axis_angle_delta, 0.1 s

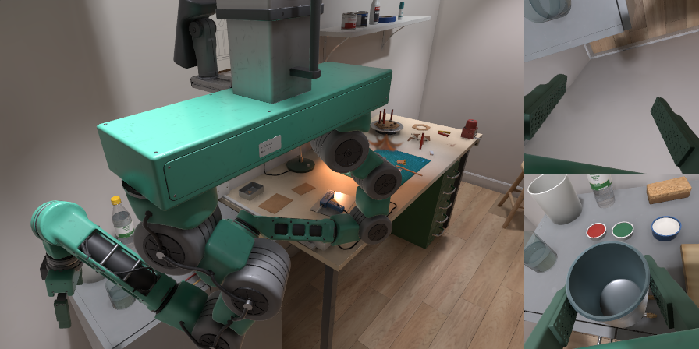R 321 44 932, 79 26 -55, 31 -95 0, 67. L 273 408 1021, 22 14 -97, -84 53 -11, 104. Base. Camera -445 446 1636, 64 -59 -48, -70 -72 -5

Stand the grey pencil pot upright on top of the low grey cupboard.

right position: 0.0 -0.1 0.0; rotation: -0.60 -0.48 0.64 0.1; gripper: 6.1
left position: 0.0 -0.1 0.0
base: -0.1 2.1 0.0
